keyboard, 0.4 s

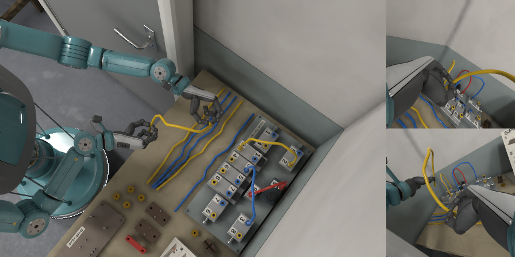R -147 1238 346, 62 34 71, 75 0 -66, 0, tips 16 40 106, 19 55 109, 7 45 63. L 40 1165 321, 21 33 -92, -97 1 -22, 0, tips 17 -38 107, 19 -54 109, 7 -45 63. Base. Camera 1406, -1 97 26, 100 1 0

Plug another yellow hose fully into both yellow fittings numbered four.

B 38 -11 0.2
